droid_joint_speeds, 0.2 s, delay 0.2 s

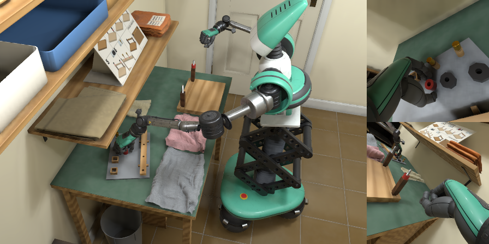R joints -5 65 27 91 128 -69 -70, 477 -417 163, 31 41 -86, 53 68 51, 0, tips 35 65 102, 20 42 64, 5 40 64, -10 38 59, -22 37 55. L joints 90 48 -97 61 60 -47 54, 692 404 25, 1 0 -100, -91 -42 -1, 36, tips 15 -21 124, 24 -72 125, 6 -72 125, -10 -40 66, -21 -39 60. Torso joints 198. Base. Camera 133 1469 1286, 18 -72 -67, -97 -25 0

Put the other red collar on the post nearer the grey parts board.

[0.00, 0.00, 0.00, 0.00, 0.00, 0.00, 0.00, 1.00, 0.000, 0.000, 0.000, 0.000, 0.000, 0.000, 0.000, 0.000, 0.000, 0.000, 0.000, 0.000, 0.000, 0.000, 0.000, 0.00, 0.00, 0.00, 0.00, 0.00, 0.00, 0.00, 0.74, 0.000, -0.011, 0.000, 0.001, 0.012, 0.000, -0.001, 0.005, 0.000, 0.000, 0.000, 0.000, 0.000, 0.000, 0.000, 0.000, 0.000, 0.000, 0.00]
